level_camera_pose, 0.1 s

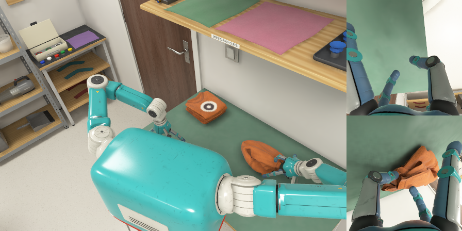R 321 1050 731, -39 67 63, -34 -74 58, 32, tips 0 -23 123, 90 0 114, 0 23 123, -93 0 112. L -177 998 908, 3 100 7, -36 7 -93, 30, tips 0 22 123, 96 0 109, 0 -22 124, -96 0 108. Base. Camera 1895, -10 68 73, 99 14 0
R580763433461567563466426558032t500500500i500500500m500500500r500500500 L456749477503600507464507407030t500500500i500500500m500500500r500500500 B500500500

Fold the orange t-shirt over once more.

R579762434t500499500i504500497r497500497 Lm500499499r501500500
